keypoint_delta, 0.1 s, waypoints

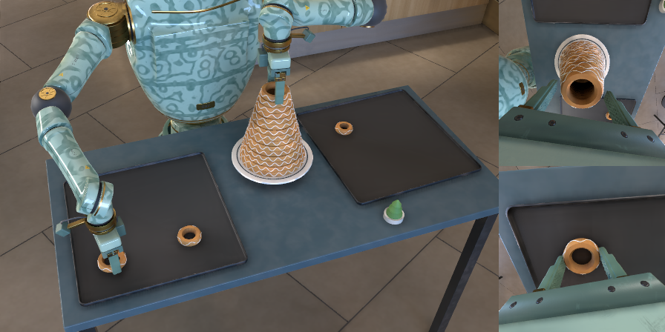R -325 1065 824, 1 100 0, -48 0 88, 62. L 69 817 1174, 1 100 1, 16 1 -99, 88. Base. Camera 1084, 0 68 73, 100 0 0

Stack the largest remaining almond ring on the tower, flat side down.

R500480499496500509504500495 L502480501496500498496500498 B499500500
